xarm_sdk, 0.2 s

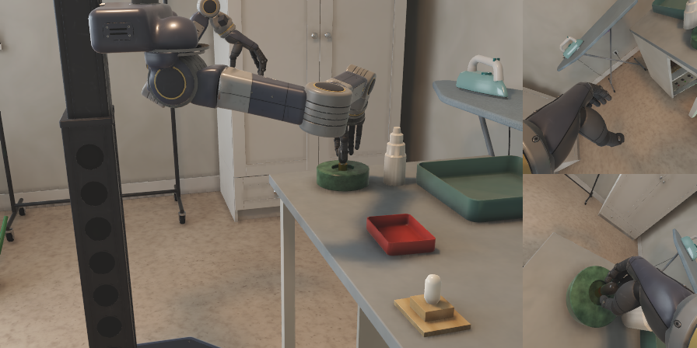R 514 15 885, 0 -1 -100, 19 98 -1, 27, tips 15 25 124, 22 67 125, 4 68 125, -12 66 122, -28 68 109. L 347 447 1048, 0 0 -100, -100 0 0, 73, tips 15 -3 124, 21 -91 125, 4 -91 125, -12 -92 122, -28 -93 108. Base. Camera -3 -1386 1312, 20 93 -31, 98 -21 -2
right.set_servo_cartesian([514.3, 15.2, 884.7, -179.4, 0.0, 169.3])
right.set_gripper_position(240)
right.move_thumb(15.4, 25.3, 123.6)
right.move_index(21.6, 67.2, 125.1)
right.move_middle(3.6, 67.6, 124.6)
right.move_ring(-12.1, 66.5, 121.8)
right.move_little(-27.6, 67.9, 109.3)
left.set_servo_cartesian([347.2, 446.8, 1048.1, 179.9, -0.1, -90.0])
left.set_gripper_position(648)
left.move_thumb(14.7, -2.9, 124.2)
left.move_index(20.9, -91.3, 125.4)
left.move_middle(4.2, -90.9, 125.2)
left.move_ring(-12.3, -92.3, 121.5)
left.move_little(-27.9, -93.1, 107.8)
base.move(0.0, 0.0, 0.0)

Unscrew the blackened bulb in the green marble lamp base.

right.set_servo_cartesian([513.9, 17.4, 885.0, -179.9, 0.0, 150.1])
right.set_gripper_position(245)
right.move_thumb(15.5, 25.7, 124.0)
right.move_index(21.6, 68.2, 125.1)
right.move_middle(3.6, 68.6, 125.6)
right.move_ring(-12.1, 68.7, 121.8)
right.move_little(-27.6, 70.6, 109.3)
left.set_servo_cartesian([347.6, 447.8, 1047.4, 179.9, -0.1, -90.0])
left.set_gripper_position(653)
left.move_thumb(14.8, -2.6, 124.2)
left.move_index(20.9, -91.5, 125.3)
left.move_middle(4.2, -91.1, 125.2)
left.move_ring(-12.4, -92.1, 121.5)
left.move_little(-28.1, -93.7, 107.5)
base.move(-0.1, -0.1, 0.0)
